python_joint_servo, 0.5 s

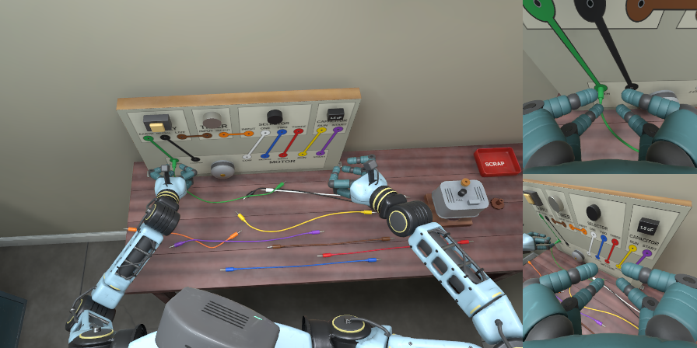R joints 36 119 -34 134 134 -14 65, 475 -283 1140, 78 46 -42, 51 -86 0, 25, tips 19 -21 109, 19 21 110, -19 17 131, -19 -17 131. L joints 20 27 -32 117 -3 -68 132, 590 153 959, 89 -3 -46, -3 -100 0, 25, tips 19 20 109, 19 -21 109, -19 -17 131, -19 17 131. Torso joints 687. Base. Camera 25 -70 1996, 46 -2 -89, -5 -100 0
right.servo_j([0.636, 2.085, -0.601, 2.336, 2.336, -0.250, 1.137])
right.gripper.move(0.025)
right.move_thumb(0.019, -0.021, 0.109)
right.move_index(0.019, 0.021, 0.110)
right.move_middle(-0.019, 0.017, 0.131)
right.move_ring(-0.019, -0.017, 0.131)
left.servo_j([0.356, 0.475, -0.567, 2.046, -0.056, -1.180, 2.297])
left.gripper.move(0.025)
left.move_thumb(0.019, 0.020, 0.109)
left.move_index(0.019, -0.021, 0.109)
left.move_middle(-0.019, -0.017, 0.131)
left.move_ring(-0.019, 0.017, 0.131)
torso.move(0.687)
base.move(0.000, 0.000, 0.000)

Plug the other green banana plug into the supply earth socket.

right.servo_j([0.634, 2.086, -0.598, 2.335, 2.335, -0.250, 1.139])
right.move_index(0.019, 0.020, 0.110)
right.move_middle(-0.019, 0.016, 0.131)
right.move_ring(-0.019, -0.016, 0.131)
left.servo_j([0.417, 0.404, -0.729, 2.009, 0.066, -1.034, 2.149])
